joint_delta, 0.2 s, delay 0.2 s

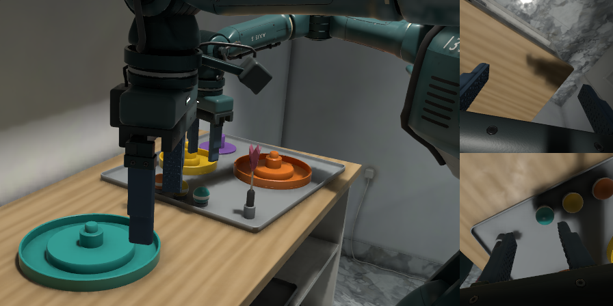R joints 97 40 -105 91 -85 79 -2, 505 -198 131, 0 0 -100, 79 -61 0, 52. L joints -35 125 35 94 117 -83 22, 454 380 276, 0 0 -100, 0 100 0, 110. Torso joints 353. Base. Camera 332 883 511, 10 -94 -33, -99 -13 7

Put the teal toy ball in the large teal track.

R480510466489486454715500 L501500500499501499499500 T499 B500500500
